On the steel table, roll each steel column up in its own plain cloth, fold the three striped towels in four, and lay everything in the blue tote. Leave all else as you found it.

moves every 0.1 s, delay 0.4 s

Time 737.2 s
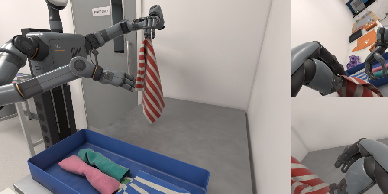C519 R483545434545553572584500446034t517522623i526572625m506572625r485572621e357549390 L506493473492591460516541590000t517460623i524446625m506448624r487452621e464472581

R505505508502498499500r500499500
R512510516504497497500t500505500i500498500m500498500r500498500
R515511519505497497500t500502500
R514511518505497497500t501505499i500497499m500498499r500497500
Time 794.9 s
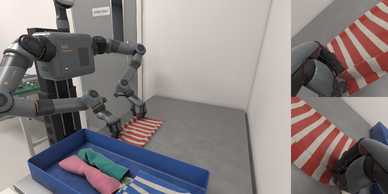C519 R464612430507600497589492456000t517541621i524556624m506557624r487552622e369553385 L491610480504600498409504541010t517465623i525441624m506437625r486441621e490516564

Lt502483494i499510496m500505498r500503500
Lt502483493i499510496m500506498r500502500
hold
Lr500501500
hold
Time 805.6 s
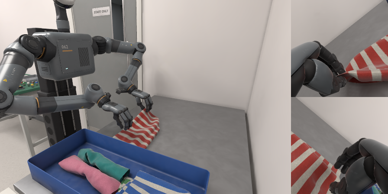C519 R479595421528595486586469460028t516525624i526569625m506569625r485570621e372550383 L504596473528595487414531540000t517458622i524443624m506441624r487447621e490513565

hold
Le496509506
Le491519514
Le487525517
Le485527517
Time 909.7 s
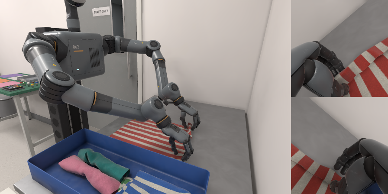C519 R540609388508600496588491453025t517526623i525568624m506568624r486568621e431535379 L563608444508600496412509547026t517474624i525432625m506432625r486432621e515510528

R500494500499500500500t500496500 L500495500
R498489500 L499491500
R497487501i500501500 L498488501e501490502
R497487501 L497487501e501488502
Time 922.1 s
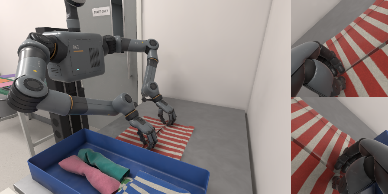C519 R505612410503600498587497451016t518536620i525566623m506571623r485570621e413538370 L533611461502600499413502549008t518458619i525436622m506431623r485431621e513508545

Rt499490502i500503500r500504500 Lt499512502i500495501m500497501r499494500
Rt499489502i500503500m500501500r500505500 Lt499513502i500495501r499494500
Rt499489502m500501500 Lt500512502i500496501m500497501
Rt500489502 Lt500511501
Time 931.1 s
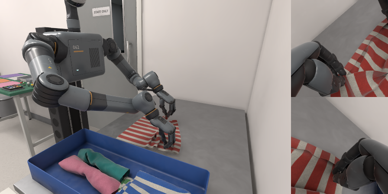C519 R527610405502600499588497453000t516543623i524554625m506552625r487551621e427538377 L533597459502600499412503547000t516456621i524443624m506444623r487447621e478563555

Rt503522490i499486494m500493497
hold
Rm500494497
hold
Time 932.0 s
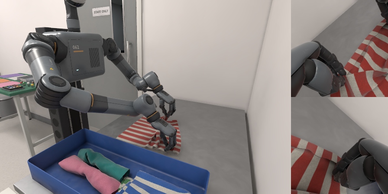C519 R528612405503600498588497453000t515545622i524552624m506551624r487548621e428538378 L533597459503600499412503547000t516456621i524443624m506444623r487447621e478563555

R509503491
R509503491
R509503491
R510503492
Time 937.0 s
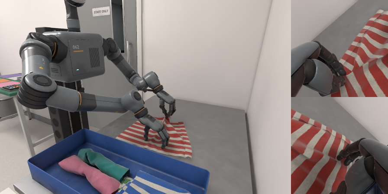C519 R515609410502600499591498459075t516501623i528593625m506593625r483593621e419536372 L533597459502600499412503547000t516456621i524443624m506444623r487447621e478563555

Rt501501500
hold
Rt502501501
Rm500501500
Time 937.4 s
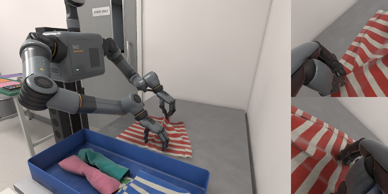C519 R515612410502600499591498459076t516500623i528593625m506593625r483593621e419537372 L533597459503600499412503547000t516456621i524443624m506444623r487447621e478562555

Rt502504501i500498500m500499500r500498500
Rt501507501r501494500
Rt501516501i500493501m500496500
Rt502526499i499488500m500493499
Rt502529498i499487500m500493499
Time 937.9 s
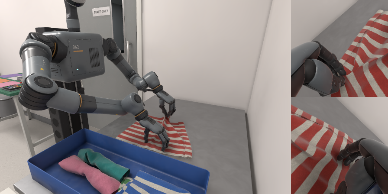C519 R515612410501600499591499459077t516500624i528593625m506593625r483593621e420537373 L533597459503600499412503547000t516456621i524443624m506444623r487447621e478563555

Rt503525496i499489499m500492499r500497500
Rt502515497i499492499m500492500r500494500
Rt501501499i500497499m500496500r500496500
R498504500t499485502i501505500m500502501r500501500
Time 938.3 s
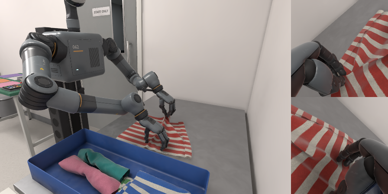C519 R515611411501600500591499459063t515508624i527586626m506589624r484587621e420537373 L533597459503600499412503547000t516456621i524443624m506444623r487447621e478563555

Rt499477503i501510501m500506501
Rt499477503i501511501m500506501r500503500
Rt499479501i501506500
Rt500483500
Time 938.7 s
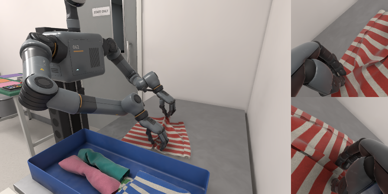C519 R515612410502600499591498459031t518530621i526576624m506580624r484583621e419538373 L533597459502600499412503547000t516456621i524443624m506444623r487447621e478563555

Rt500487499
Rt500499500i500498500m500498500r500498500
Rt500508500r500495500
Rt501520500i499492500m500496500
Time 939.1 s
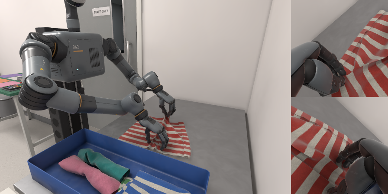C519 R515611410502600499591498459062t517508624i527586625m506586625r484586621e420537373 L533597459503600499412503547000t516456621i524443624m506444623r487447621e478563555

Rt502530498i499488499m500494499
Rt502531497i499486499m500492499r500497500
Rt502523496i499488498m500490498r501493500
Rt501509498i499492499m500490499r501489500
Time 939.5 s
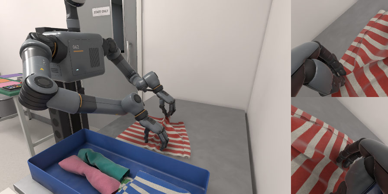C519 R515612410501600499591498459067t516501623i527585625m506585625r484584621e420537373 L533597459503600499412503547000t516456621i524443624m506444623r487447621e478563555

Rt500499501r501489500
Rt499495502i500499501m500495501r501491500
Rt499494502
Rt499494502r500496500
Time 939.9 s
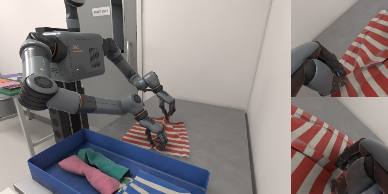C519 R515612410502600499591498459025t518532621i526571624m506577623r485579621e419538373 L533597459503600499412503547000t516456621i524443624m506444623r487447621e478563555

Rt499491502i500503501m500502501r500502500
Rt499486502i501508501m500507501r499509500
Rt499483502i501511501m500510501r499511500
Rt500483501i501510500m500510500r499511500
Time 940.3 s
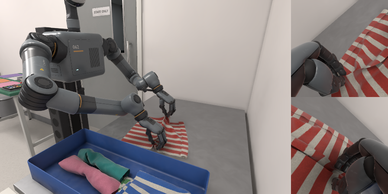C519 R515612410502600499591498459019t518533621i525567624m506569624r486567621e419538373 L533597459503600499412503547000t516456621i524443624m506444623r487447621e478563555

Rt500485501
Rt500487501m500502500
Rt500489501
Rt500498501i500498500m500497500r500498500
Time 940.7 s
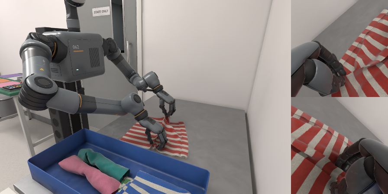C519 R515612410502600499591498459036t517523623i526576625m506576625r485575621e419538373 L533597459503600499412503547000t516456621i524443624m506444623r487447621e478563555

Rt500507500m500499500r500495500
Rt501517498i500494499m500498499
Rt502526496i499490499m500496499
Rt503527494i499487498m500494499r500498500
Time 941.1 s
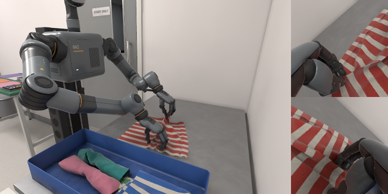C519 R515611410502600499591498459052t517511624i527580624m506580625r484580621e420537373 L533597459503600499412503547000t516456621i524443624m506444623r487447621e478563555

Rt502519495i499489498m500493499r500496500
Rt500506499i500494499m500494500r501494500
Rt499496503i500499501r501493500
Rt499492503i500502501
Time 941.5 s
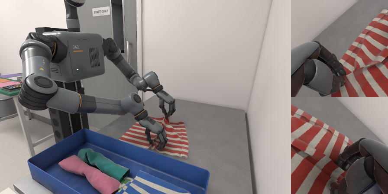C519 R515612410502600499591498459022t518534620i526570623m506575623r485575621e419538373 L533597459503600499412503547000t516456621i524443624m506444623r487447621e478563555

Rt499493503i500502501m500499501r500496500
Rt500494502i500503501m500500501
Rt499491502i500504501m500502501r500502500
Rt499486502i501506501m500503501r499506500
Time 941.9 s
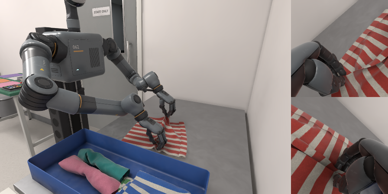C519 R515612410502600499591498459012t518539620i525564623m506569623r486568621e419538373 L533597459503600499412503547000t516456621i524443624m506444623r487447621e478563555

Rt499486502i501506501m500504501r499507500
Rt500486502i501506501
Rt500488502i500503501m500503501
Rt500488502i500501500m500502500
Rt500490501m500501500
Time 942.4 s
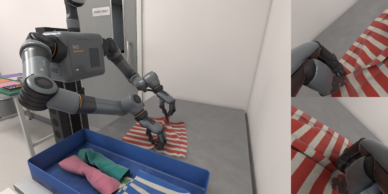C519 R515612410502600499591498459020t517532622i525568624m506570624r486568621e419538373 L533597459503600499412503547000t516456621i524443624m506444623r487447621e478563555

Rt500501500i500497499m500498499r500495500
Rt500509499i500495499m500496499r501494500
Rt501518497i499491499m500494499
Rt502525493i499488497m500493498
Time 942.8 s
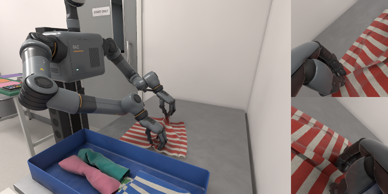C519 R515611410502600499591498459035t517522623i526574625m506574625r485573621e419537373 L533597459503600499412503547000t516456621i524443624m506444623r487447621e478563555

Rt503522493i499489497m500494498r500498500
Rt501512496m500495499r500497500
Rt500499502i500499501m500498501r500496500
Rt499495502i500500501m500500501
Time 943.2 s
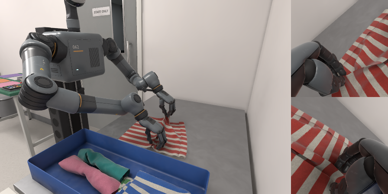C519 R515612411502600499591498459025t517527623i525568624m506570624r486568621e419537373 L533597459503600499412503547000t516456621i524443624m506444623r487447621e478563555

Rt499494503i500500501m500500501r500497500
Rt499494503i500501501r500497500
Rt500497502m500499501
Rt500502500i500498500m500498500r500498500
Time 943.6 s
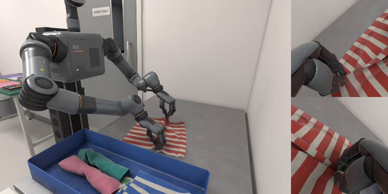C519 R515612410502600499591498459003t518543618i525561622m506564623r486565621e419538373 L533597459503600499412503547000t516456621i524443624m506444623r487447621e478563555

Rt501504499i500497499m500497500r500498500
Rt501510496i499493498m500495499r500498500
Rt502513495i499492498m500495499
Rt502515494i499491497m500495499r500498500
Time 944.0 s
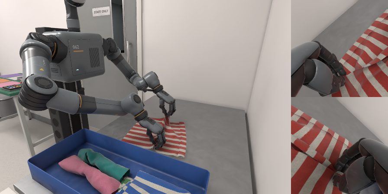C519 R515612410502600499591498459006t517539621i525561623m506564624r486561621e419538373 L533597459503600499412503547000t516456621i524443624m506444623r487447621e478563555

Rt502515494i499490497
Rm500495498r500498500
Rt502515494i499489496m500494498
Rr500498499
Ri499488496
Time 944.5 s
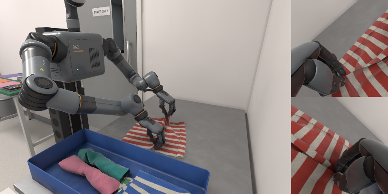C519 R515612410502600499591498459000t517543620i525559623m506560623r486558621e419538373 L533597459503600499412503547000t516456621i524443624m506444623r487447621e478563555

Rt502516493m500494498r500498500
hold
Rm500493498
Ri499487496
Rr500499500
Rt503517493i499487495
Ri499487495m500493497r500498500
Rt503518492
Lt503483493i499513495m500505498
R499502500 Lt503482492
R498499500 L501500499
R498495499i499486495 L501499499i499514495
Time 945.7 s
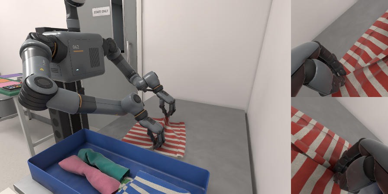C519 R515612410502600499591498459000t517544621i524558624m506559624r487554621e419538373 L533597459503600499412503547000t516456621i524443624m506444623r487447621e478563555

R499492499m500493497 L500498499
R499489500 L499497500
R498488500t503518492i499486494e500491495 L500497500t504481492i499514494m500506498r500501500
R498487499r500499500 L500497500
R498487499m500494497 L500497500
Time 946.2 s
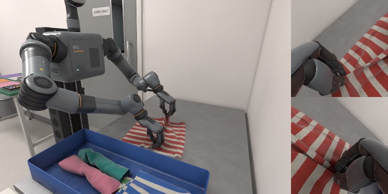C519 R514611410502600499591498459000t517544621i524558624m506558624r487553621e419537372 L534597459502600499412503547000t516455621i524443624m506444623r487447621e478563555

R498485499 L500495500t504481491i499515494r500501500
R497484500500501500500m500493497 L499493500m500507497
R495482501 L498490501
R494481501500501499500 L498488501
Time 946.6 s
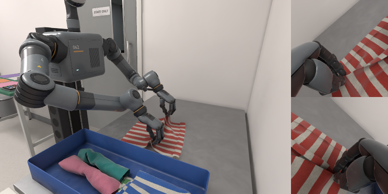C519 R514605410502600499591498459000t517544621i524558625m506557624r487553621e418533370 L533595459502600499412503547000t516455622i524443625m506444624r487448621e479563555

R493478501499501499500 L498485501
R492477501 L497483501
R492476501500501500500e497487494 L497482502499500499500
R492476502500502500500e497486494 L497482502
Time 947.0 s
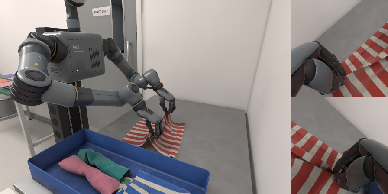C519 R512598410502600499591498458000t517544621i524558625m506557624r487552621e417531368 L533592459502600499412503547000t516455622i524443625m506444624r487449621e480562555

R495484502 L498489501
L500496500
hold
hold
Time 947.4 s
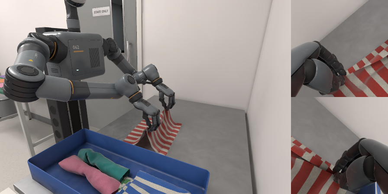C519 R509589410503600499590496457000t517544621i524558625m506557624r487552621e415527366 L532585459503600498412504547000t516455622i524443625m506444624r487449621e480561555

hold
hold
hold
hold
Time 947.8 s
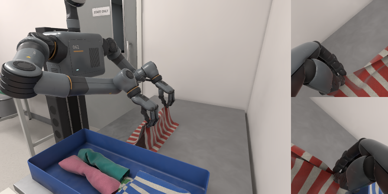C519 R508585411503600498589496456000t517544621i524558625m506557624r487552621e415525365 L532582460503600498412504547000t516455622i524443625m506444624r487449621e481561555

R496490501 L497491502
R492480502 L494482503
R490477504500501499500 L493478504
R490478504499502499500 L493479504e505495502
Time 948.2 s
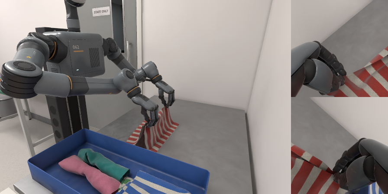C519 R508585411503600498590497456000t517544621i524558625m506557624r487552621e415525365 L532582460503600498412504547000t516455622i524443625m506444624r487449621e481561555

R490480504 L493481504500500499500e505495502
R491481504500501500500 L493482504
R491482504500501500500 L492483504
R490483505500501500500 L492484504
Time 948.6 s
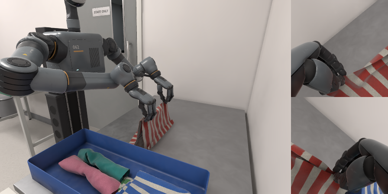C519 R505576412504600498589495454000t517544621i524558625m506557624r487552621e413522363 L529574461504600498412504547000t516455622i524443625m506444624r487449621e482559556

R490485505 L492485505500500499500
R490486505 L491486505
R489486506499500500500e499491498 L490487506
R489487506499500499500 L490488505
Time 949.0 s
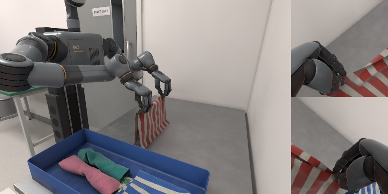C519 R501569414504600498588495453000t517544621i524558625m506557624r487552621e412520362 L526568463504600498412505547000t516455622i524443625m506444624r487449621e483559556

R489488506 L490489506500500500500
R489489506 L490488506
R489490506 L489489506499500499500e491510494
R489491506 L490491505e473530475
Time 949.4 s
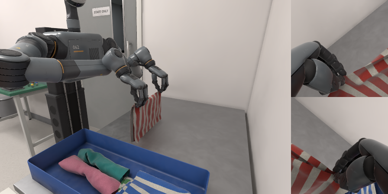C519 R496562416506600497588494453000t517544621i524558625m506557624r487552621e411516361 L522561465505600497412506547000t516455622i524443625m506444624r487449621e484558556

R493494504 L493496504e474528474
R497498501 L497499501e489512487
R500501500500500500500 Le499502497
hold
